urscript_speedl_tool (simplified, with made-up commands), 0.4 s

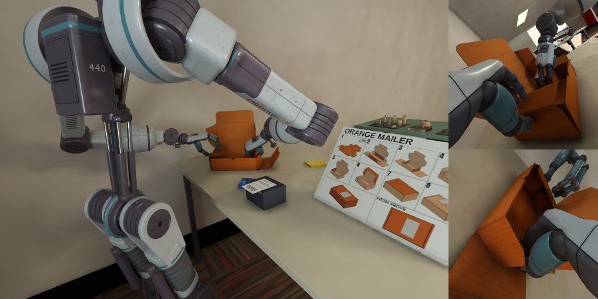R 140 450 1243, 12 88 46, -97 0 25, 0, tips 20 47 152, 32 64 153, 6 64 153. L -97 387 1256, 55 81 17, -79 58 -20, 40, tips 21 -28 153, 30 -88 154, 6 -88 154. Base. Camera 481, -3 29 96, 100 9 0

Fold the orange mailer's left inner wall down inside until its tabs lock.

right: speedl(in_tool([0.000, 0.000, 0.000, 0.00, 0.00, 0.00]), a=5)
right: rq_move(255)
right: set_thumb([0.000, 0.000, 0.000])
right: set_index([0.000, 0.000, 0.000])
right: set_middle([0.000, 0.000, 0.000])
left: speedl(in_tool([0.004, -0.007, 0.009, -0.31, 0.23, 0.42]), a=5)
left: rq_move(168)
left: set_thumb([0.002, 0.010, 0.002])
left: set_index([0.000, -0.008, 0.003])
left: set_middle([0.000, -0.009, 0.000])
set_base([0.000, 0.000, 0.000])
